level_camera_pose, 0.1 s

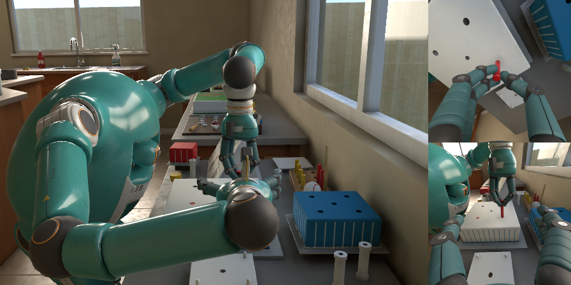R 45 263 692, 0 14 99, 100 0 0, 126, tips 0 -73 145, 12 72 146, -12 71 147. L 55 302 847, 1 100 2, 77 1 -64, 0, tips 0 8 145, 12 -11 147, -12 -6 146. Base. Camera 474, 0 26 97, 100 2 0
R511566423500514599600500500126t500500500i500500500m500500500 L514576462501600502577501436000t500500500i500500500m500500500 B500500500

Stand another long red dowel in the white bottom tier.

Ri500499500 L514577462t500494497i500507497m500502499
